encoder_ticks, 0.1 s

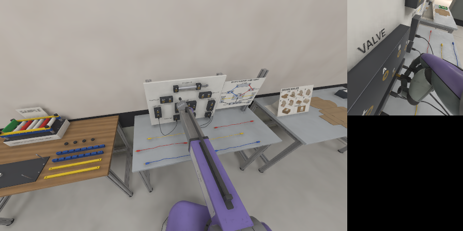R joints -22 85 230 -31 -63 108, 832 241 180, 34 32 -88, 41 -89 -17, 0, tips 18 35 104, 19 59 105, 7 33 72, -8 30 66, -17 31 58. Torso joints 696. Base. Camera 37 190 920, 70 15 -70, 21 -98 0
1792,3011,230,1695,1330,3272,0,18,35,104,19,59,105,7,33,72,-8,30,66,-17,31,58,696,0,0,2048

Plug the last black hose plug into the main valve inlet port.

1793,3011,235,1695,1331,3272,0,18,38,102,20,52,101,7,33,72,-9,30,65,-16,31,58,696,0,0,2048
